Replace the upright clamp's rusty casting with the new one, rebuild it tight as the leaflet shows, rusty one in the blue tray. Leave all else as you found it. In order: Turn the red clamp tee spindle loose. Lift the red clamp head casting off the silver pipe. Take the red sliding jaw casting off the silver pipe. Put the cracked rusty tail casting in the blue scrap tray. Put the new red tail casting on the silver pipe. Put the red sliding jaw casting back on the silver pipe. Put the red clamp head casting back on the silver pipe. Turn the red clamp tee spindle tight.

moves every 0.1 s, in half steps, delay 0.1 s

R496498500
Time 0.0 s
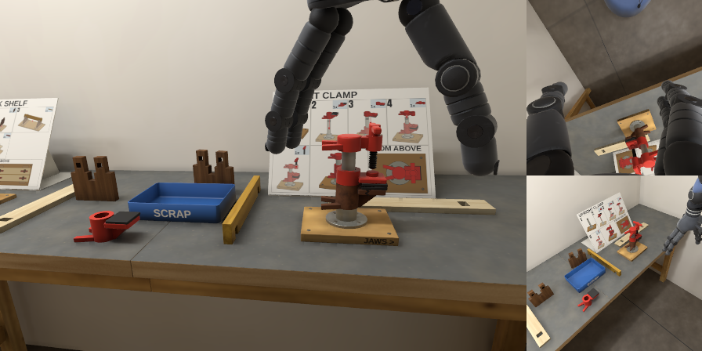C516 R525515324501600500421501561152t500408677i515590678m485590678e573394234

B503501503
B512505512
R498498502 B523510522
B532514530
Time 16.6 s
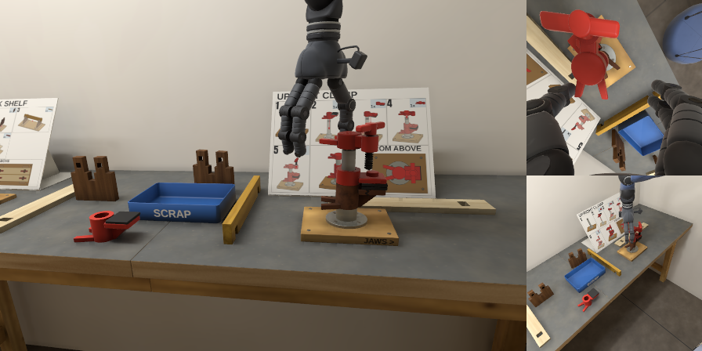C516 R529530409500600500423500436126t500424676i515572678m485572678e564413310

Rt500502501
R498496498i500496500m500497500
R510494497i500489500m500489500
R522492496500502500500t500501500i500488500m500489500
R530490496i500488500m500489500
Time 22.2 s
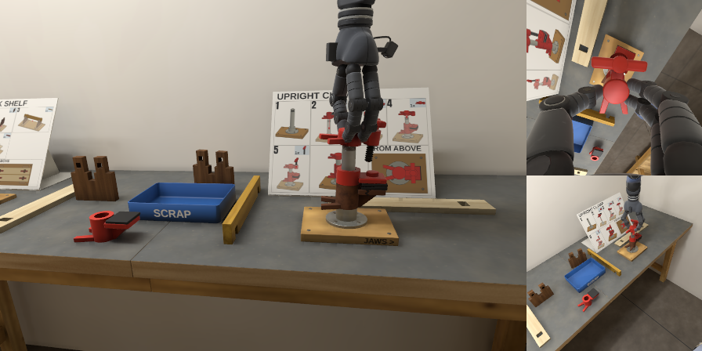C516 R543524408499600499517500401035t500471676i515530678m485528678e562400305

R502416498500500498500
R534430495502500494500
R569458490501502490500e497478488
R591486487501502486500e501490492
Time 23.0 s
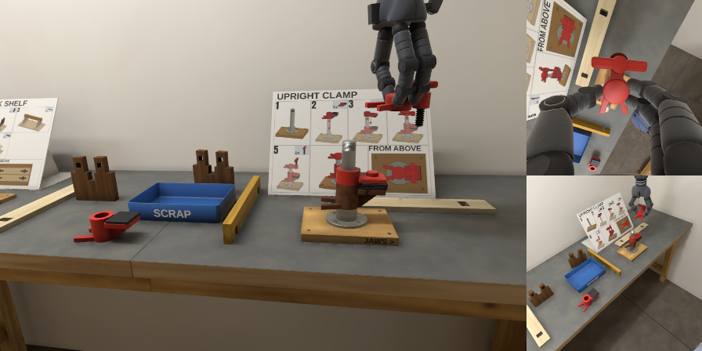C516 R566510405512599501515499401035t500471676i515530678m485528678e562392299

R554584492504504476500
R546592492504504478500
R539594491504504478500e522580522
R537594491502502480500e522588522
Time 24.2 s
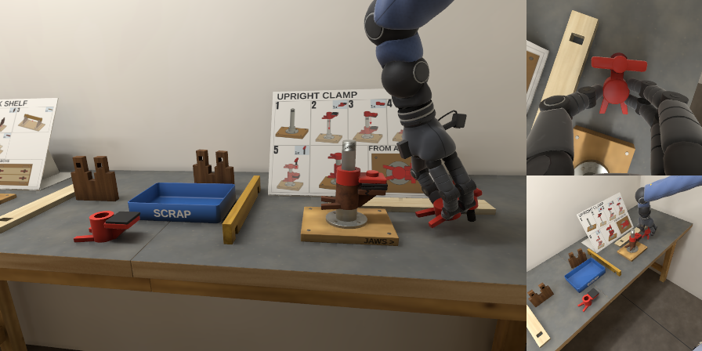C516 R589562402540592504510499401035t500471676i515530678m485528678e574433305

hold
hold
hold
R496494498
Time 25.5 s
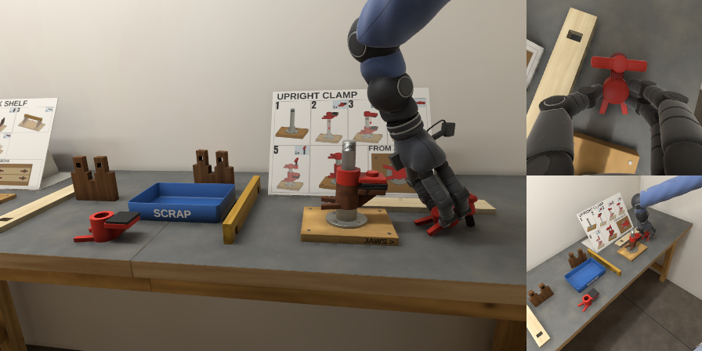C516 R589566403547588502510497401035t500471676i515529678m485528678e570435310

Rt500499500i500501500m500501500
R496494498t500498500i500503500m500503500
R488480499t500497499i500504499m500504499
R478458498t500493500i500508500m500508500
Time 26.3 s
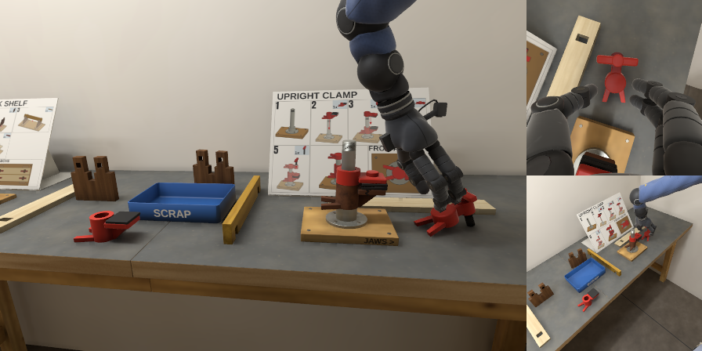C516 R581552402547588502510497401061t500458676i515541678m485541678e569425309

R462400503503512512500e485432491
R460400505506520520500e485426485
R452404508508526527500e485426483
R442412509509530533500e494450480
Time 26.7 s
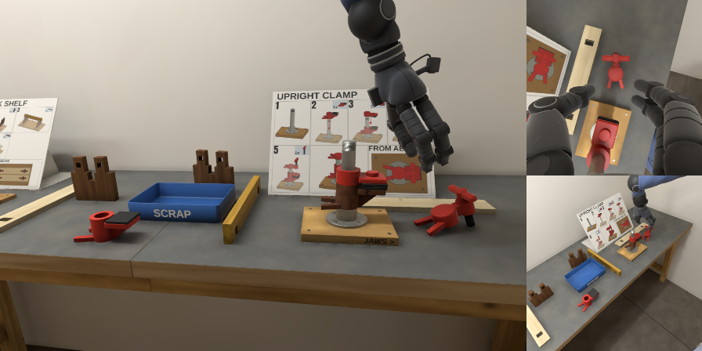C516 R573532403538592501500501400062t500457676i515541678m485541678e566409305

R429428512509534537500e503478486
R417448513505536538500e496484494
R413470515503534534500e492494505
R411488515502528530500e499514510
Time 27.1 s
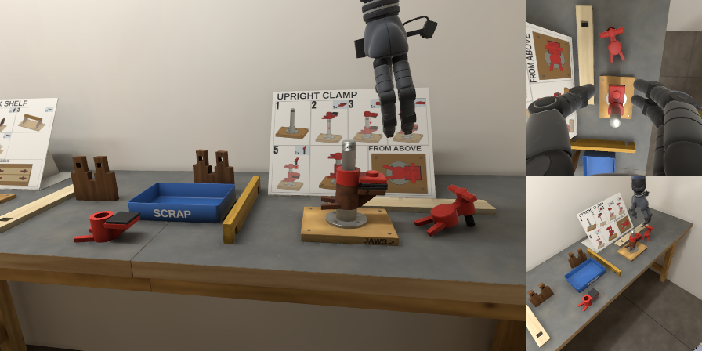C516 R560520405517599501477504403062t500457676i515541678m485541678e566404302

R425516512502520522500e507536513
R444540506499514514500
R466562503499506508500
R484572501500502504500
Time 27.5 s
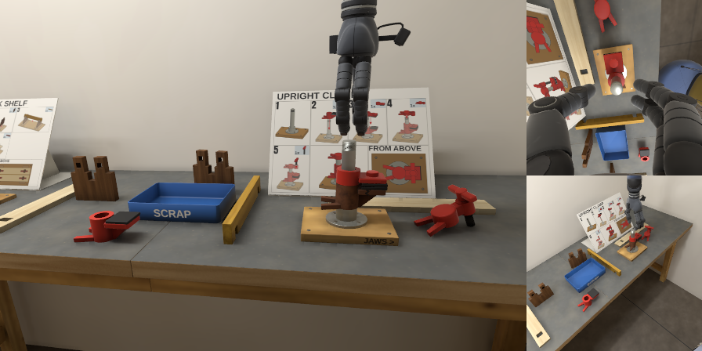C516 R544523407502600500462501408062t500457676i515541678m485541678e566408304

R494574500
R496568498
R496554498
R496534498
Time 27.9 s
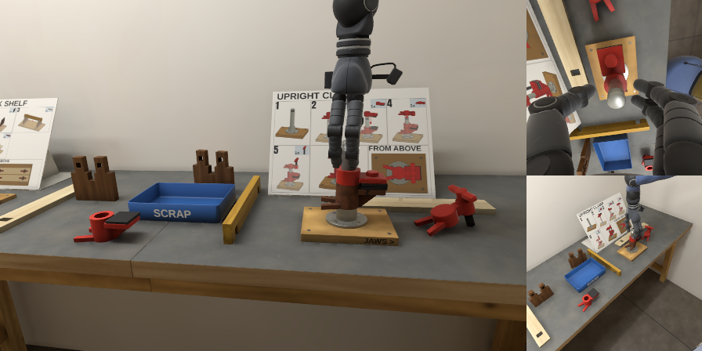C516 R542540408500600499461500408062t500457676i515541678m485541678e568420308

R498514498
R498502498
hold
hold
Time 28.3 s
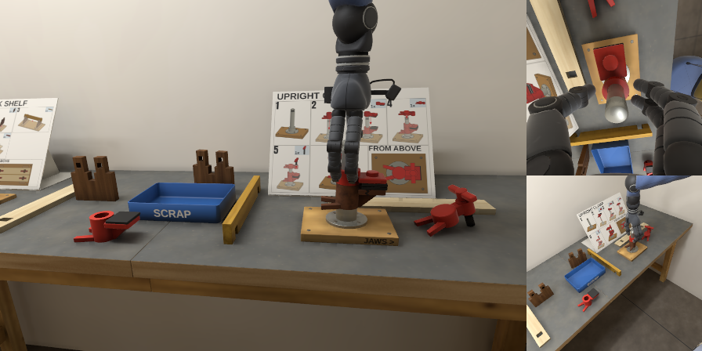C516 R543544408500600500461500408062t500457676i515541678m485541678e568421308

hold
R496500500t500505500i500495500m500495500
R498502500
Ri500495500m500495500
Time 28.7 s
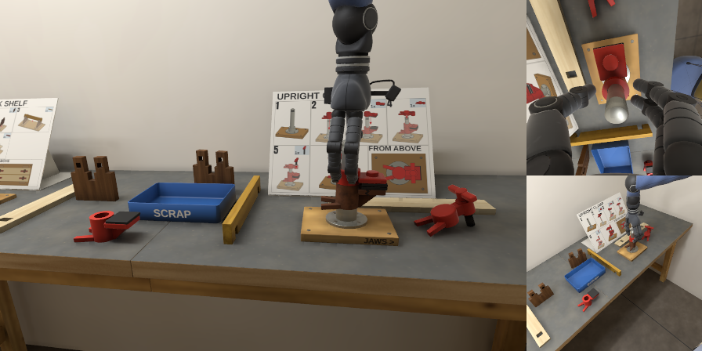C516 R542544408500600500461500408058t500459676i515540678m485540678e568421308

Rt500505500i500495500m500495500
Rt500505500i500495500m500495500
Ri500495500m500495500
Rt500505500i500495500m500495500
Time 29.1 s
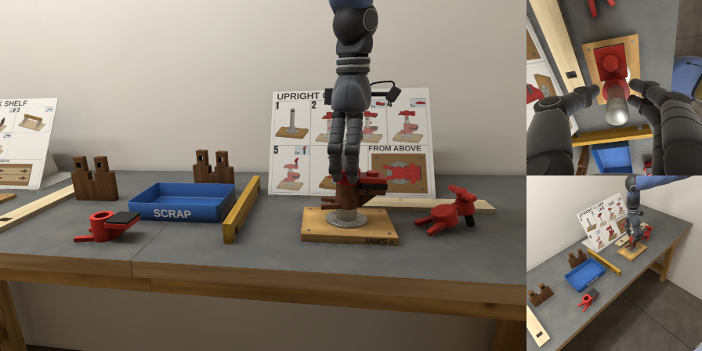C516 R543545408500600500461500408047t500465676i515534678m485534678e568421308

Rt500505500i500495500m500495500
Ri500495500m500495500
Rt500504500i500500499m500495500
Rt500505499i500495499m500496499
Rt500516495i500486496m500488496
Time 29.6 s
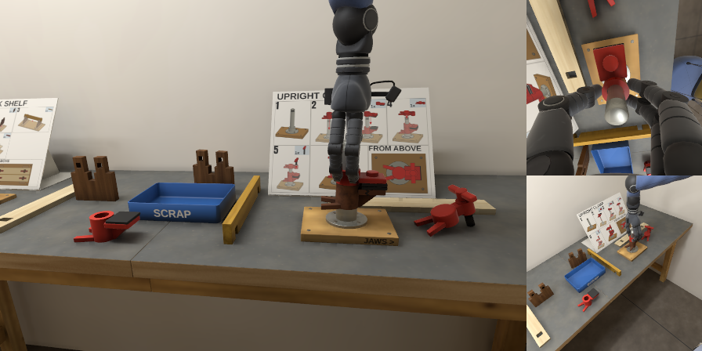C516 R543545408500600500461500408038t500470677i515531678m485529678e568421308

Rt500521492i500481494m500484494
Ri500482495m500484495
R496492498t500521493i500482495m500483495e496496502
R496474498
R496450498
R498426500t500522492i500481494m500483495
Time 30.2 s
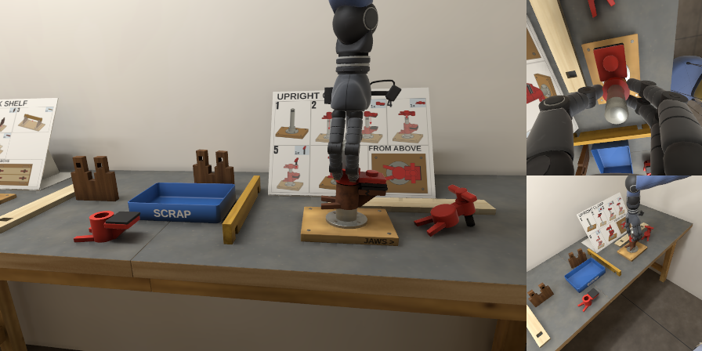C516 R543543408500600500461500408035t500471676i515529678m485527677e568420308

R498414500t500525490i500479493m500480494
R496408498t500528489i500476492m500478493
R498410498500498500500t500529487i500475491m500477492e487454491
R505420492
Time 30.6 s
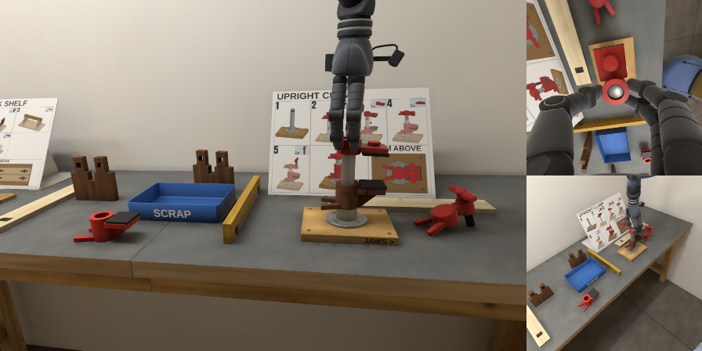C516 R543527408500600500461500408034t500471676i515529678m485527678e567411305

R517436481
R531462465
R544484452
R557504439
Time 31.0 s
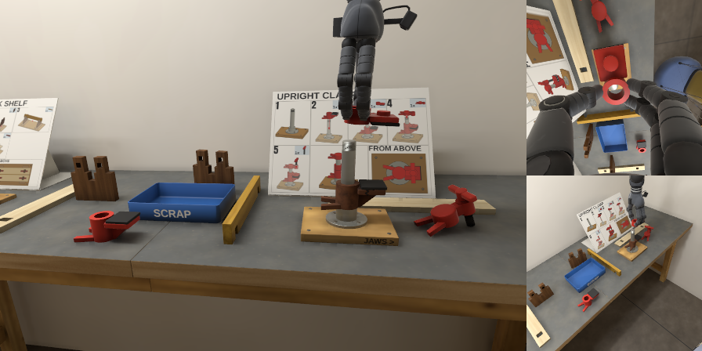C516 R548514402500600501462500408034t500472676i515529678m485527677e571404296

R563516433e544510444
R563530433e544516442
R559542435
R553558440498500498500
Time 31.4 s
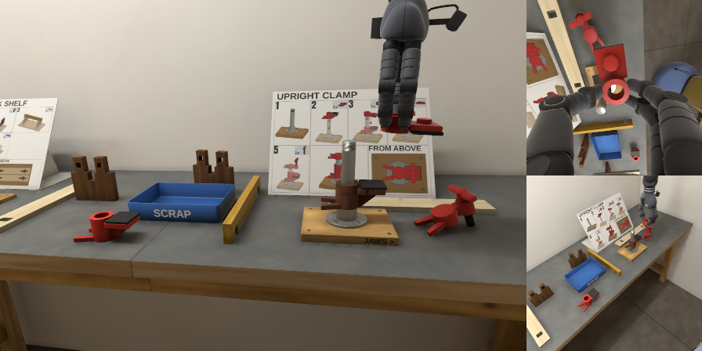C516 R562520389500600501462500408034t500472676i515529678m485527677e581407282

R546568448
R541578457
R535584461e526548478
R526588468500498500500e521550488
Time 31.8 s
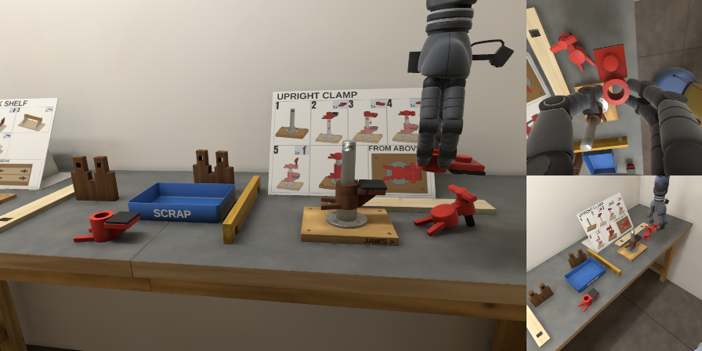C516 R571533379500600500462500408034t500472676i515529678m485527677e587414277

R520590474e518552495
R513592483e512554505
R505588492e513568507
R500570496e514574503
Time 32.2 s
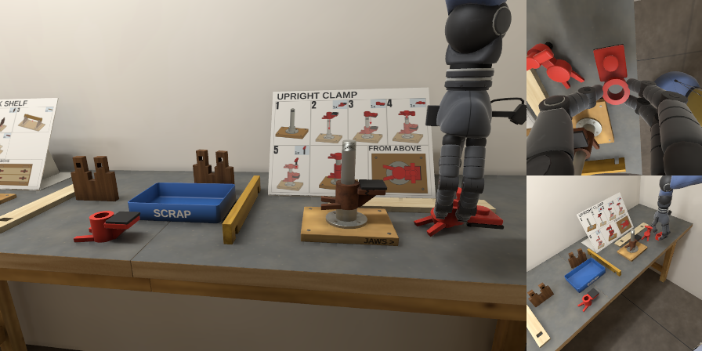C516 R576554374499600499463499407034t500472676i515529678m485527677e590424275

R498548496
R500520498
R498502498
hold
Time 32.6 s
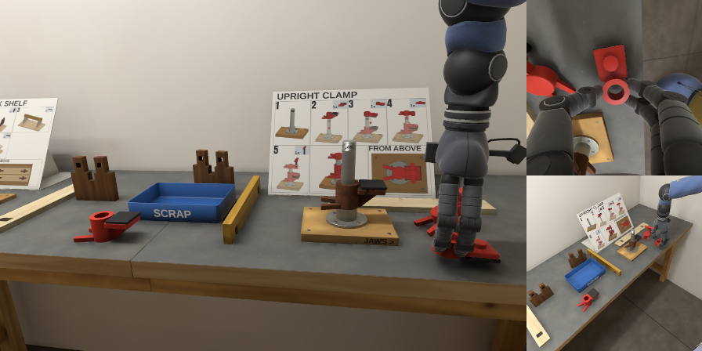C516 R577566374499600499463499407034t500472676i515529678m485527677e592434276

hold
hold
hold
hold
hold
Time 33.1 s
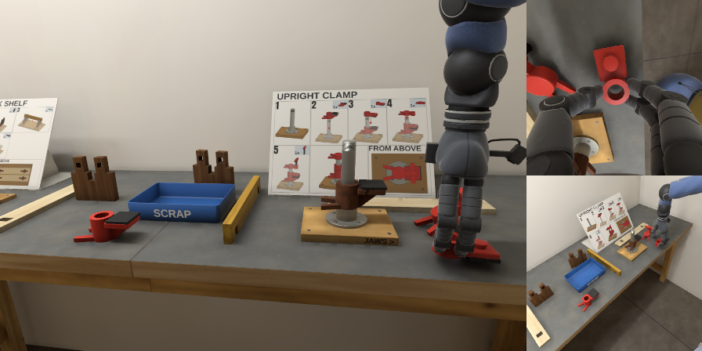C516 R577566374500600500463499407034t500472676i515529678m485527677e592434276

R498496500
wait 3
R494506500497500490500
R492514501495500484500
R490516503495500486500
R494512500
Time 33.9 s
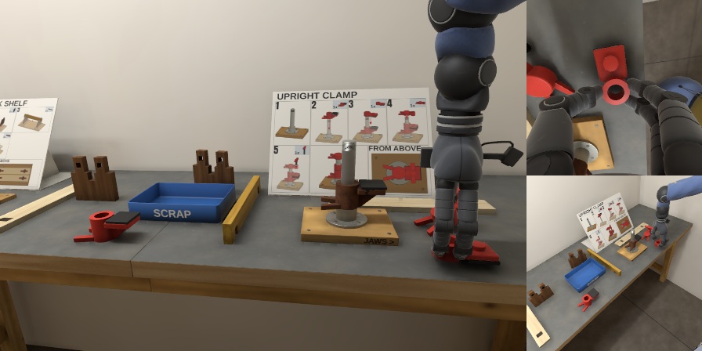C516 R577568374505600498463500407034t500472676i515529678m485527677e590434280

R498506498
hold
hold
hold
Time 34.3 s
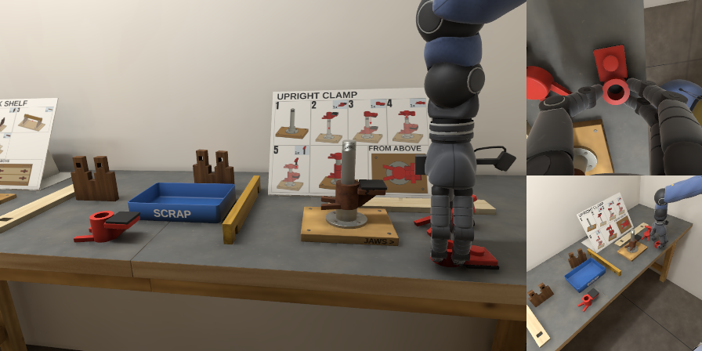C516 R577570374507600497463500407034t500472676i515529678m485527677e589435282

R498500500
hold
R498502498
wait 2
R498500498502500500500t500515496i500487497m500488497
Rt500500501i500499500m500499500
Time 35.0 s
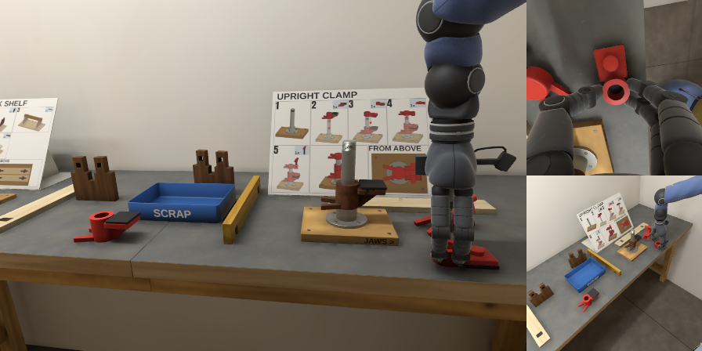C516 R577570374507600497463500407034t500472675i515529678m485527677e589435282

R498498498t500499500i500501500m500501500
R496496500t500498500i500503500m500503500
R496476500t500497499i500504500m500503500
R494450500t500492500i500508500m500508500
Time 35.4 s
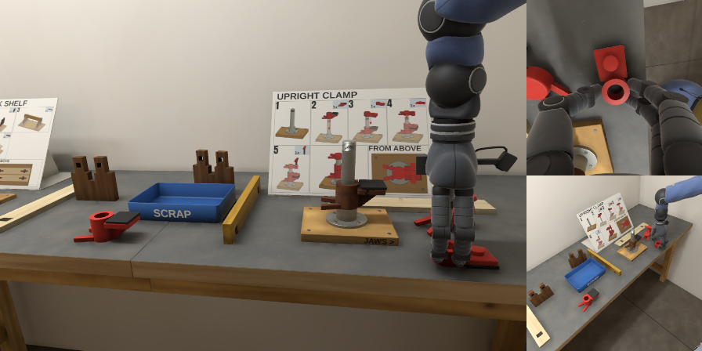C516 R577570374507600497463500407039t500469676i515531678m485529678e590435281

R492420501t500488500i500510499m500511500
R488404503e493450492
R483396511
R477396520
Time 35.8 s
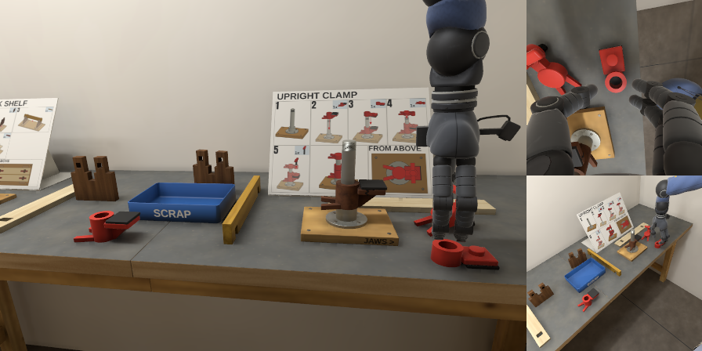C516 R575553375507600498463501407060t500458676i515541678m485540678e589424278

R468400531498500502500
R463404537
R455410544500500504500e463442535
R448418550e453432540
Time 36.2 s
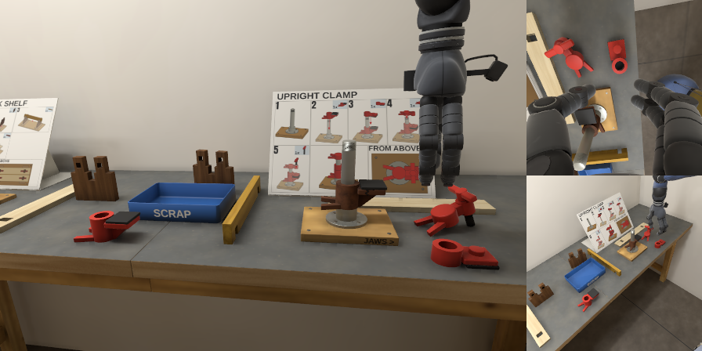C516 R570535380506600498463500407063t500457676i515542678m485541678e586417281

R438432557500500504500e454452548
R431448564500498506500e458480555
R431468570502500506500e459496561
R431486570502500504500
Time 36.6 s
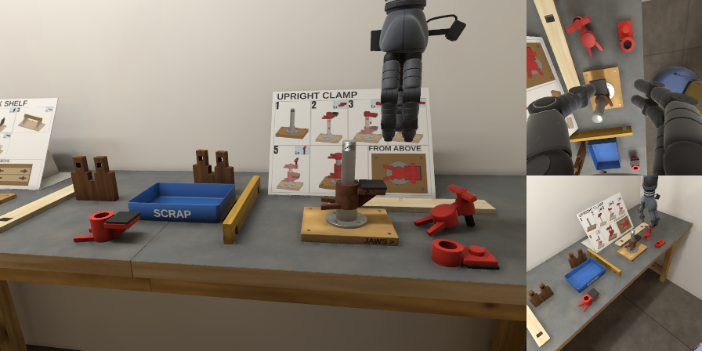C516 R557520392503600499463500407063t500457676i515542678m485541678e576406290

R436506559
R446522548502500502500
R464546531
R483568513
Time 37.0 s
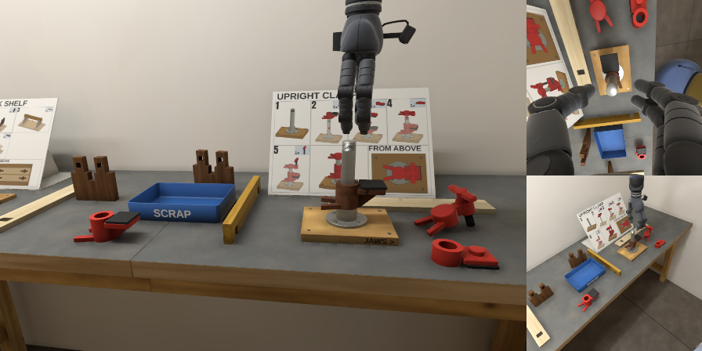C516 R545521406501600500463500407063t500457676i515542678m485541678e568408303

R494582502
R498586498e507554515
R498582498e509558513
R496572500e509564513
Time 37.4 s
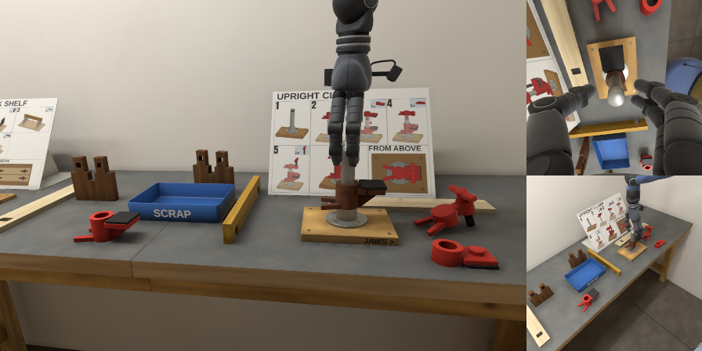C516 R543538408500600500463500407063t500457676i515542678m485541678e568417307

R496556498e507550509
R498536498
R498514498
hold
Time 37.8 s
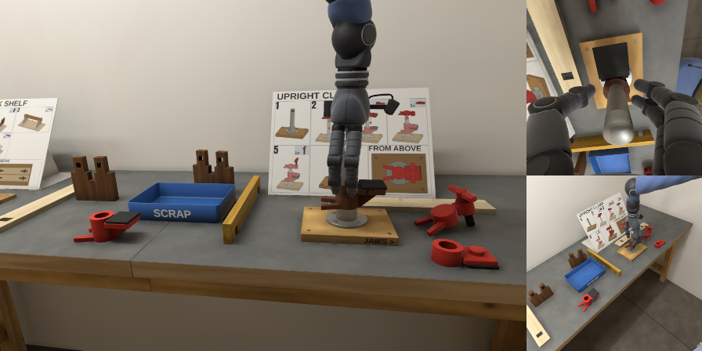C516 R543551408500600500463500407063t500457676i515542678m485541678e569426309

R498498498
hold
hold
hold
R496500498500502500500t500504500i500496500m500495500
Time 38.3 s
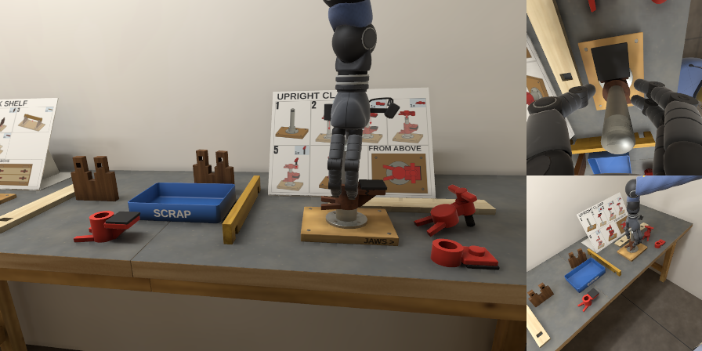C516 R543552408500600500463500407063t500457676i515542678m485541678e569427309

R496502498500504502500
Rt500504500i500496500
Rt500504500i500496500m500495500
Rt500504500i500496500m500496500
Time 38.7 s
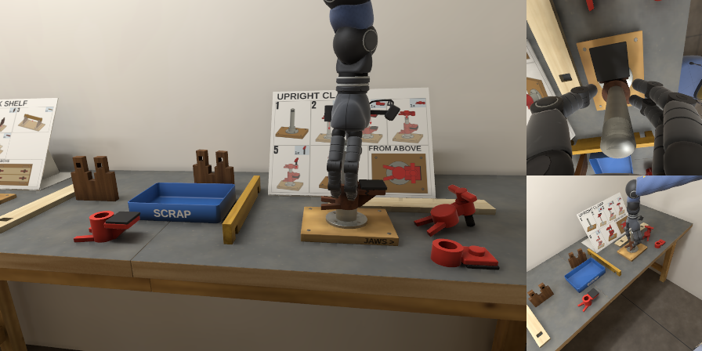C516 R543553408499600500461500408056t500460676i515539678m485537678e570428309

Rt500504500i500496500m500496500
Rt500504500i500496500m500496500
Rt500504500i500496500m500496500
Rt500504500i500496500m500496500
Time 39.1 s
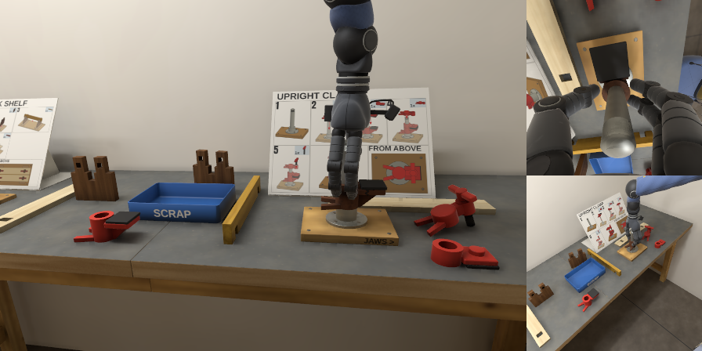C516 R543553408499600500461500408047t500465676i515535678m485533678e570428309

Rt500504500i500496500m500496500
Rt500504500i500496500m500496500
Rt500504500i500500501m500501500
Rt500504499i500497499m500497499
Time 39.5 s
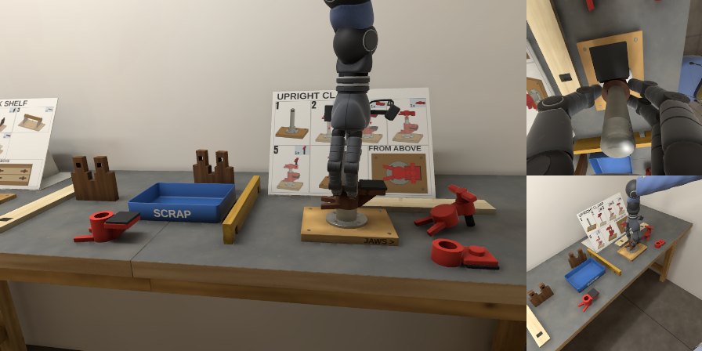C516 R543553408499600500461500408038t500469676i515531678m485529678e570428309

Rt500516495i500488497m500487497
R496494498t500526490i500478493m500478493
R496474498t500528488i500477492m500476492
R496448500t500529488i500476492m500476492
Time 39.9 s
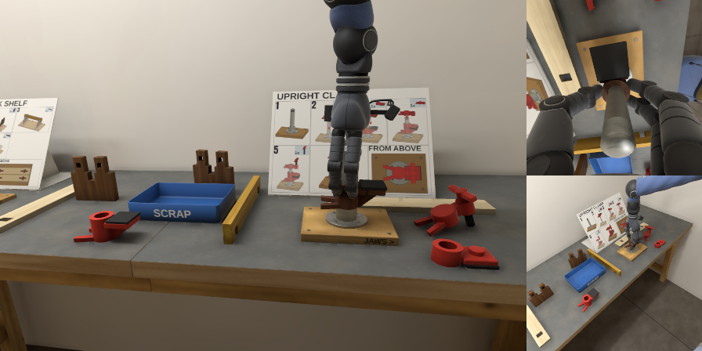C516 R542552408499600500461500408035t500471676i515529678m485527678e570428309

R496422500t500529488
R496408498
R496402500500500498500
R496404500e484450497
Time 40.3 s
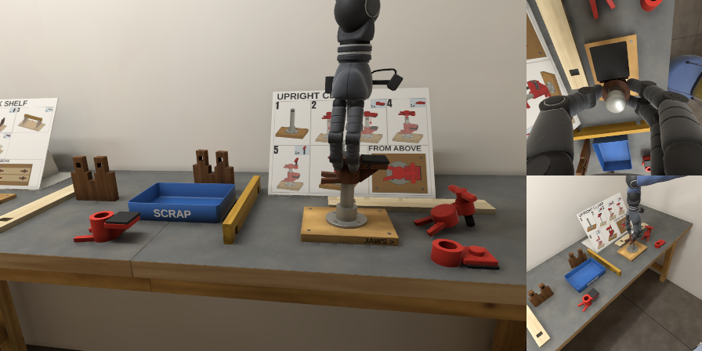C516 R542534408500600501461501408034t500472676i515529678m485527678e570418305

R496406500e476434498
R498404500e470424496
R498410500e474436496
R492424501
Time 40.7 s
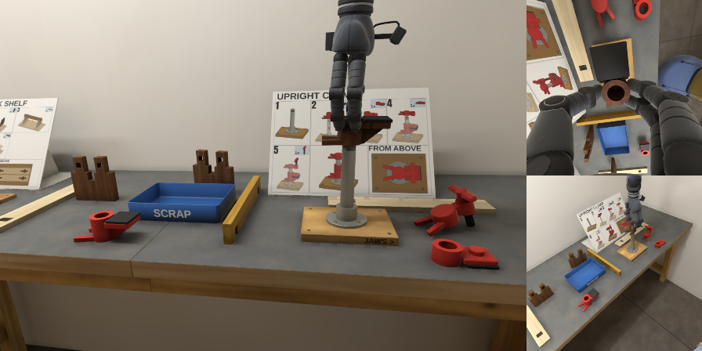C516 R542516408500600501461501408034t500472676i515529678m485527678e565403303

R465450511
R434474523
R408494531
R396506534
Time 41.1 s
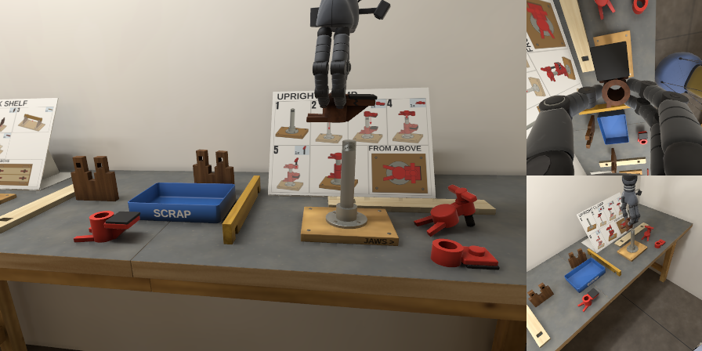C516 R531510412500600500461500408034t500472676i515529678m485527678e559400308

R389518537e445516563
R387526537e441520565
R385532537e441528565
R387538537500498502500e441536565
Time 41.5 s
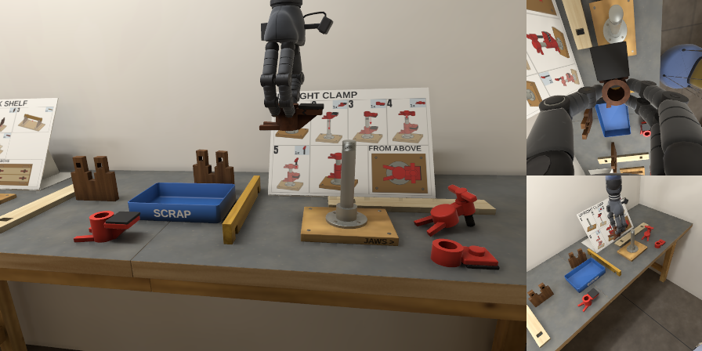C516 R510515419500600500461500408034t500472676i515529678m485527678e550402318

R388544535e437540565
R389544537e431540564
R389542537e427540562
R389540537e423542560
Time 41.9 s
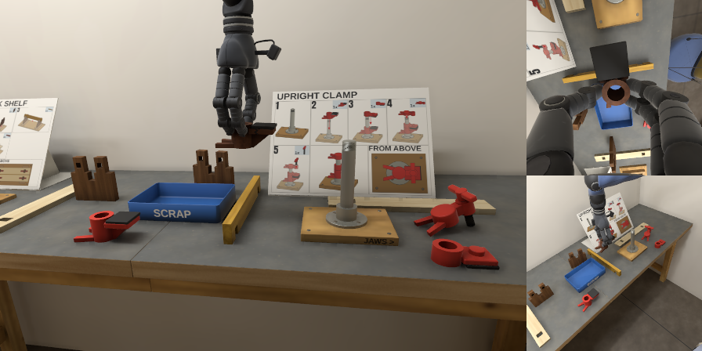C516 R484526428499600500462499408034t500472676i515529678m485527678e532411334

R388542535e418544559
R389544537e414544555
R392542535e412544551
R400540532e413542545
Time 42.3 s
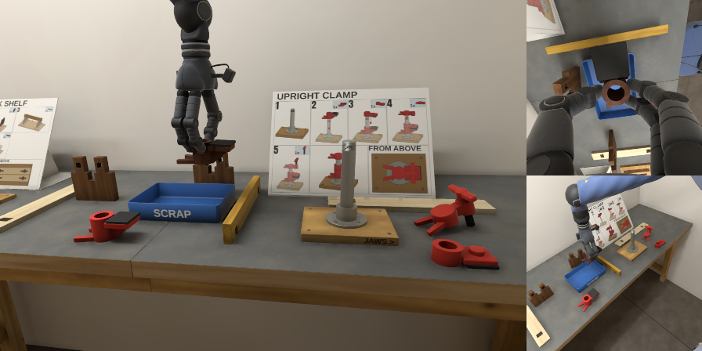C516 R461536436499600500462499408034t500472676i515529678m485527678e514419345

R420544526
R441548519
R467548509
R488542501
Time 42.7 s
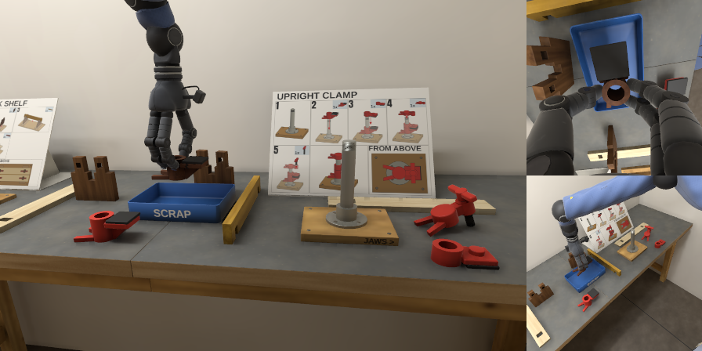C516 R448546441499600500462499408034t500472676i515529678m485527678e504426350

R500522498
hold
hold
hold
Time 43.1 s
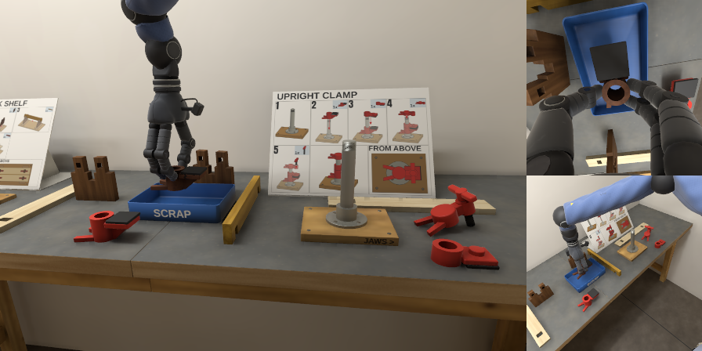C516 R448551441499600500462500408034t500472676i515529678m485527678e503430351

hold
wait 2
R500496498
hold
hold
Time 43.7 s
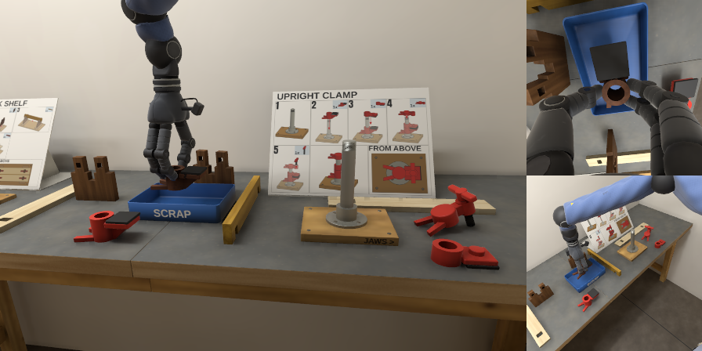C516 R448551441499600500462500408034t500472676i515529678m485527678e503430351

hold
R504516498498500496500
R508536497497500492500
R508550497497500490500
R508550499497500492500
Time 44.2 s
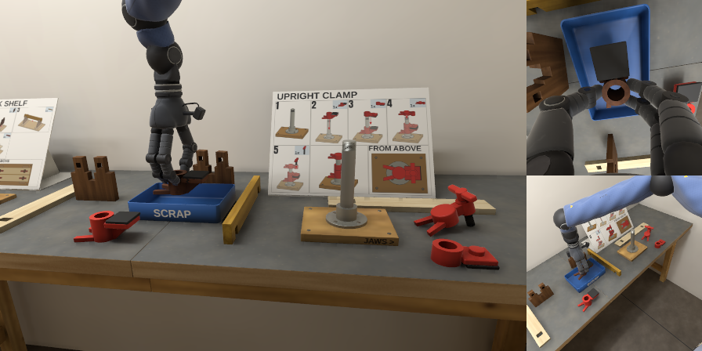C516 R449555441501600499462500408034t500472676i515529678m485527678e501433352

R506540500498500494500
R504524498
R498508496
hold
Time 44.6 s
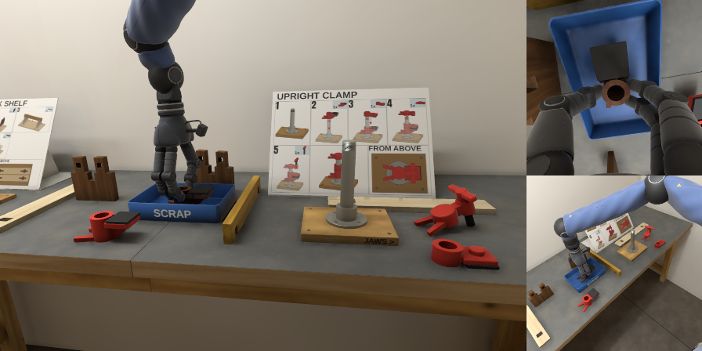C516 R451564441505600497462499408034t500472676i515529678m485527677e497439354

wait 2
Rt500522492i500481494m500482494
R498498498t500508498i500494499m500494499
Rt500499500i500501500m500501500
R498494498t500498500i500502500m500502500
R498476498t500497500i500503500m500503500
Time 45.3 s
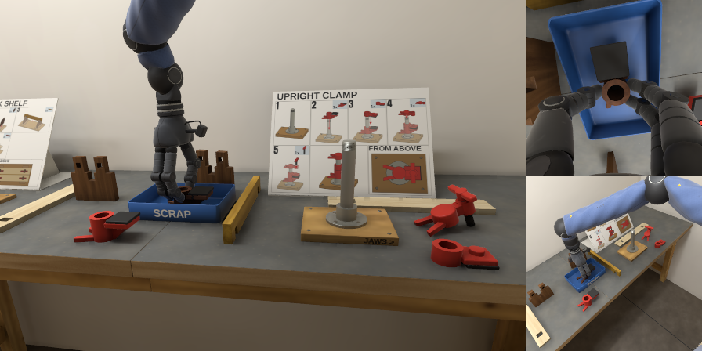C516 R451564441505600498462500408038t500469676i515531678m485529678e497439354

R496454498t500497500i500504500m500504500
R496436500t500487500i500512500m500513500
R492434495t500483500i500516499m500517500
R472448472i500513500e503464492
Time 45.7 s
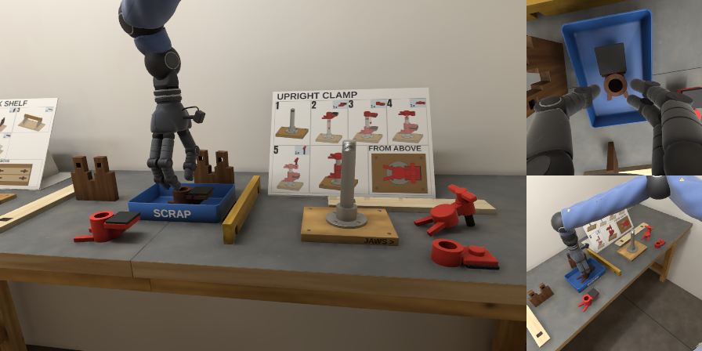C516 R450553441505600498462500408060t500459676i515541678m485540678e498431353

R450470446500500502500i500507500e513472491
R438484431500500504500
R434494425500500504500
R432496423500500504500
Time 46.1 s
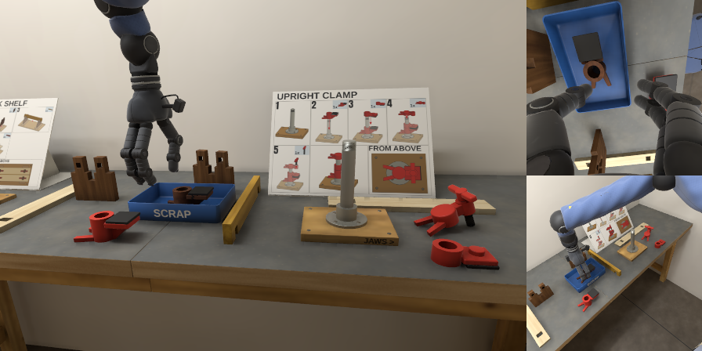C516 R438549428504600499462501408074t500451676i515548678m485547678e502426351

R432496421500500504500
R432496423500500504500
R434498427500500504500
R445506438498500504500e498508502
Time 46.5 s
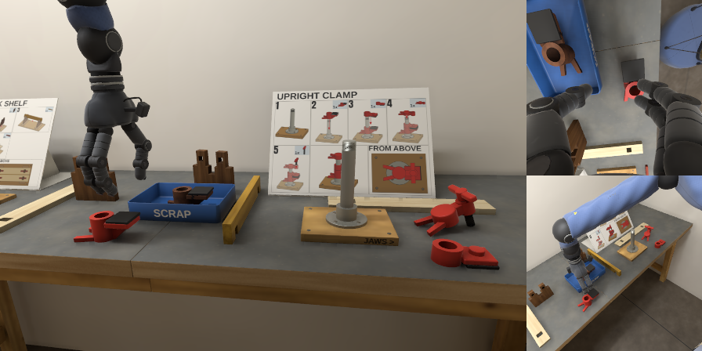C516 R426549414502600501462501408074t500451676i515548678m485547678e505426350

R456518453
R474530472
R487536485
R496524494
